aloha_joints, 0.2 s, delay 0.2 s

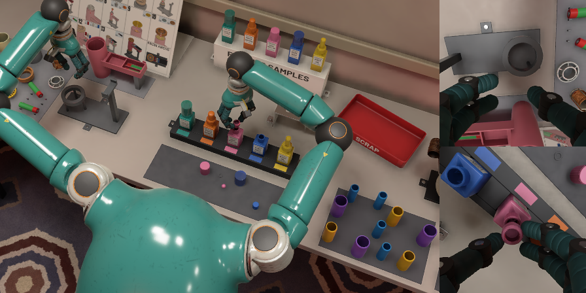R joints 132 46 -69 94 105 -100 -54, 492 -17 128, -2 0 -100, -68 73 1, 15, tips 0 -17 145, 12 16 147, -12 14 146. L joints 150 108 -96 93 -74 108 97, 456 482 183, 0 0 -100, 17 99 0, 28, tips 0 23 146, 12 -22 147, -12 -22 146. Torso joints 283. Base. Camera -477 -301 1520, 52 18 -84, 35 -94 2
[2.618, 1.893, -1.674, 1.623, -1.300, 1.882, 1.685, 0.22, 0.000, 0.023, 0.146, 0.012, -0.022, 0.147, -0.012, -0.022, 0.146, 2.300, 0.804, -1.207, 1.639, 1.830, -1.753, -0.937, 0.12, 0.000, -0.017, 0.145, 0.012, 0.016, 0.147, -0.012, 0.014, 0.146, 0.283, 0.000, 0.000, 0.000]

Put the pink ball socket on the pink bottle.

[2.618, 1.892, -1.674, 1.623, -1.300, 1.882, 1.685, 0.22, 0.000, 0.023, 0.146, 0.012, -0.022, 0.147, -0.012, -0.022, 0.146, 2.294, 0.803, -1.209, 1.638, 1.827, -1.750, -0.939, 0.09, 0.000, -0.015, 0.145, 0.012, 0.013, 0.146, -0.012, 0.015, 0.146, 0.283, 0.000, 0.000, 0.000]
